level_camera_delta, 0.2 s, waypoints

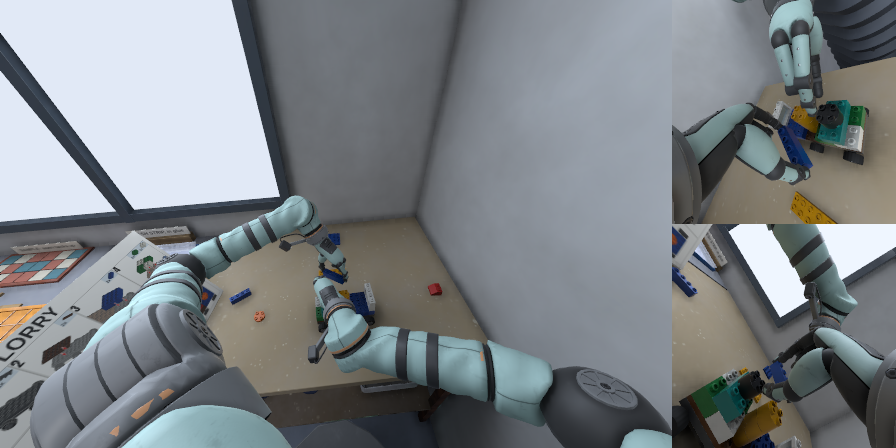R -54 491 338, -5 82 57, -40 -54 74, 23, tips 12 13 104, 13 62 105, 5 36 62. L -32 506 403, 0 100 1, -87 -1 50, 40, tips 13 -4 104, 13 -75 105, 5 -38 53. Base. Head 40 35. Camera 623, -3 63 78, 100 5 0

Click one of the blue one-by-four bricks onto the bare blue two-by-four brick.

R499506503502499500494t500504500i500495500m500500500 L511493492499518500485t501485499i501515500m500500500 B500500500
